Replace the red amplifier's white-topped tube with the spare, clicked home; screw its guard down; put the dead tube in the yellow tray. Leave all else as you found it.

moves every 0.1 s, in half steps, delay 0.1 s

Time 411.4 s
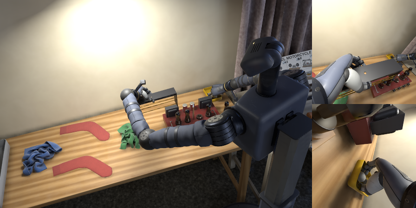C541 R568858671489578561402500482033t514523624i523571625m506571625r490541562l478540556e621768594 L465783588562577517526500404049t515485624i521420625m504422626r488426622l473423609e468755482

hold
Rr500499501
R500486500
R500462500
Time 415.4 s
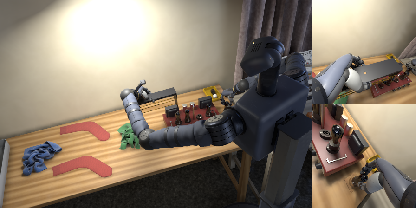C541 R582844630500600500428500570024t515526625i524564626m507565626r490540566l479539559e663748598 L465783588562577517526500404049t515485624i520420625m504422625r488426622l473422609e468755482

Rt504538483i497482492m499483491r500500497
Rt505541480i497479491m499481490r500500497l501500497
Rt505541480i497479491m499480491r500500497l501501498
Rr500500497l501501498
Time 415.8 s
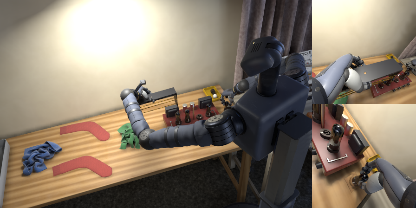C541 R582844630500600500428500570020t515529624i525563625m506564624r490540563l479539556e663748598 L465783588562577517526500404049t515485624i520420625m504422625r488426622l473422609e468755482

Rr500500497l500500498
R501496502t505539481i496479492r500500497l500500498
R501480502t505538482i496480492m500481491l500500498
R500460500t505536484i496481493m500481492r500501497l500501498
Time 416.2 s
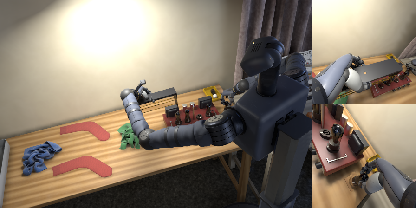C541 R582843630500600500428500570020t515529624i524563625m505564625r490540559l479540554e663748598 L465783588562577517526500404049t515485624i520420625m504422625r488426622l473422609e468755482

R500444500t504535485m500482492l500501498
R501432497t504534485i497482493m499483492
R501416497t504532487m499483493r500501499l500501499 Lt501471493i500516498m500509497l499500500
R500402500t503531487i498483494m499484493
